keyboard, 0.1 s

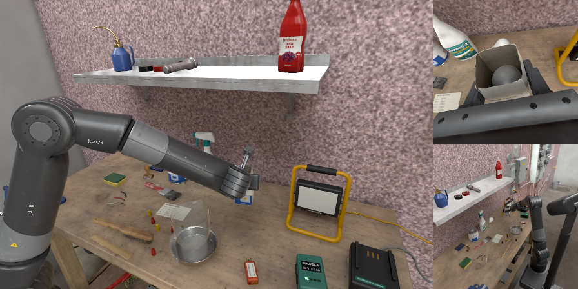R 70 441 677, 21 53 82, 97 0 -24, 61. Camera 635, -2 41 91, 100 5 0

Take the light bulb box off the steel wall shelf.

> d1 f21 w4 x1
